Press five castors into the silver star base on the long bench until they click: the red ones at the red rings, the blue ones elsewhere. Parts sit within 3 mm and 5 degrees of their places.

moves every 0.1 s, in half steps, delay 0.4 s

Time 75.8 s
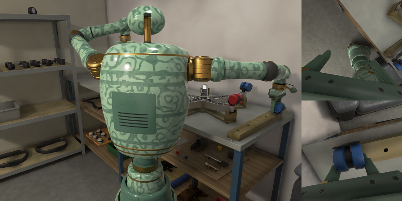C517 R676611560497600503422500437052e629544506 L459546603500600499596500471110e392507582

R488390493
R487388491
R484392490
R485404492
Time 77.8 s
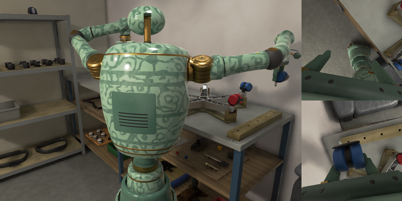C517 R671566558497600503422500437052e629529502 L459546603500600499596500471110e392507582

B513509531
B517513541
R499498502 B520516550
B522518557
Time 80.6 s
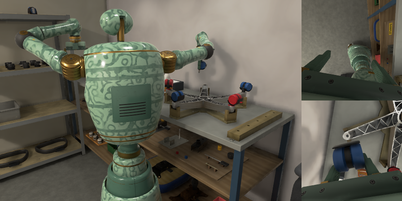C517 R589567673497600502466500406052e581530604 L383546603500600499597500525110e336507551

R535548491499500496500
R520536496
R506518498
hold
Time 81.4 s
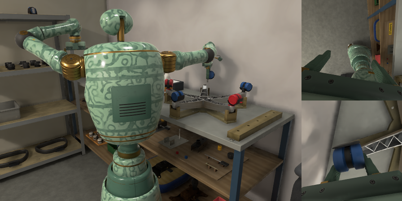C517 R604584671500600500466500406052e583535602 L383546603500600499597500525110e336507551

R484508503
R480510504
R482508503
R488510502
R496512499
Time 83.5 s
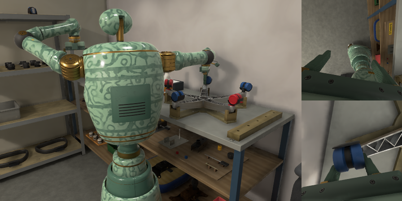C517 R600594671500600500466500406053e583538603 L383546602500600499597500525110e336507551

R504506507500500500500 L506500506
hold
L504498505
R502508501498500501500
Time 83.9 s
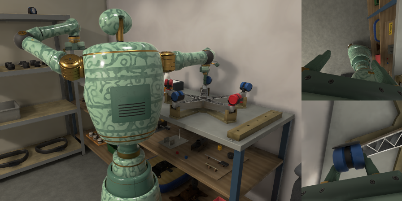C517 R600594671500600500465500406053e583539603 L383546602500600499597500525110e336507551

hold
hold
R501506502
R501504502
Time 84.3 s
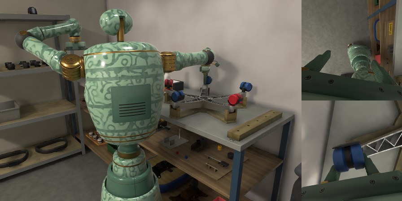C517 R600594672500600500465500406053e583538602 L383546603500600499597500525110e336507551

R501502502
hold
hold
R502504501498500501523
hold
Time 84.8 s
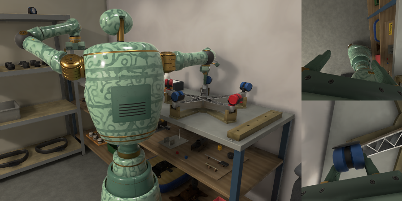C517 R600594672500600500465500406052e583538603 L383546603500600499597500525110e336507551

hold
hold
R499492498
R499476498
R500456500
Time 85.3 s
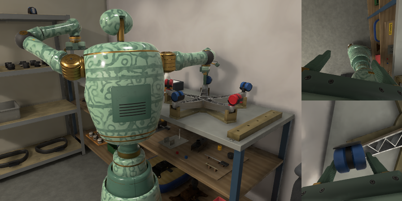C517 R601594673500600499465499406075e582538603 L383546603500600499597500525110e336507551

R500432500
R500416500
R500410500
R500422500
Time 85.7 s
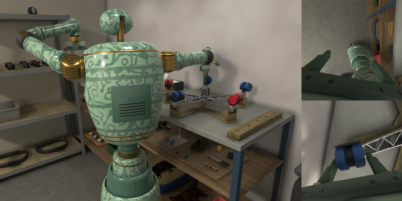C517 R600591672500600499466499406075e582538603 L383546603500600499597500525110e336507551

R499454498
R499484498
hold
hold
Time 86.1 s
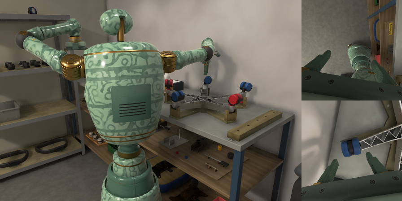C517 R600575673499600500466499406075e581533604 L383546603500600499597500525110e336507551

hold
hold
hold
hold
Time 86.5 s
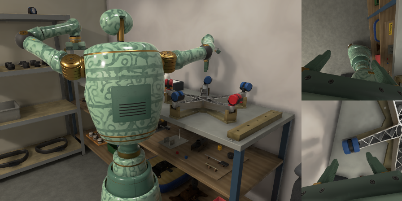C517 R601571672499600499466499406075e580530605 L384546603500600499597500525110e336507551

hold
hold
hold
hold
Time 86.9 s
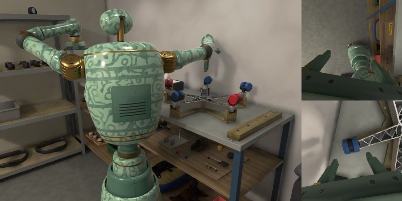C517 R601571672500600499466499406075e580530605 L383546603500600499597500525110e336507551

hold
hold
hold
hold
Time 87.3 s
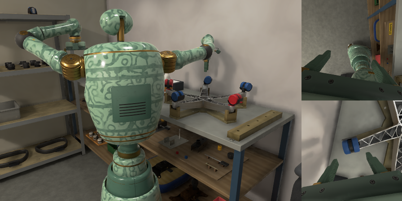C517 R600571672500600499466499406075e580530605 L383546603500600499597500525110e336507551

done
